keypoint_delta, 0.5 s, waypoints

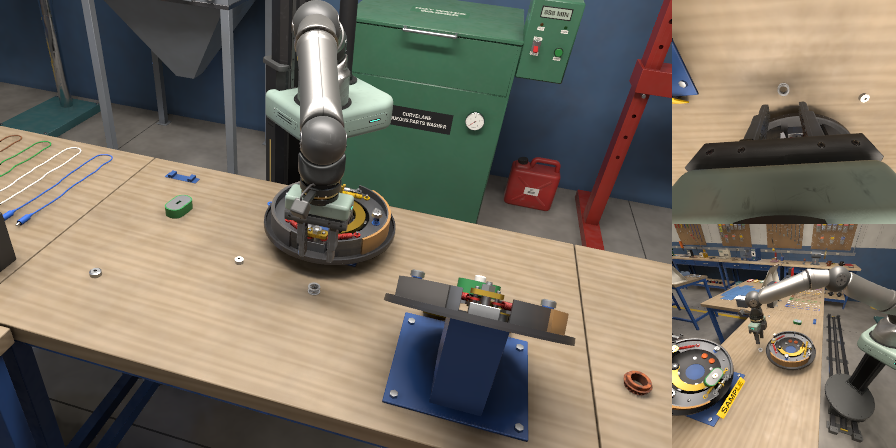R 8 616 817, 0 100 1, -97 0 26, 42. Base. Camera 1507, 4 56 83, 100 -7 0

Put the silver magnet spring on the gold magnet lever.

R499579496499499497499500497 B500500500
